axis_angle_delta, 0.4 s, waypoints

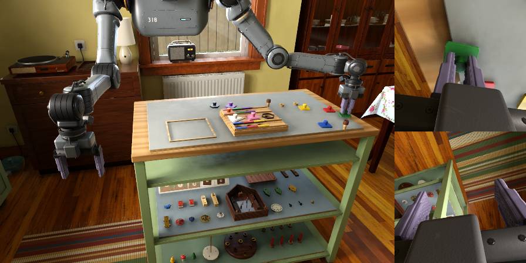R 596 -277 76, 0 0 -100, 0 -100 0, 94. L 159 810 42, 0 0 -100, -22 -97 0, 18. Base. Camera 1278 12 542, -89 7 -45, 8 100 -1

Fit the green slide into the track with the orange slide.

right position: 0.0 0.0 0.0
left position: 0.0 0.0 6.6; gripper: 1.4
base: 0.0 0.0 0.0
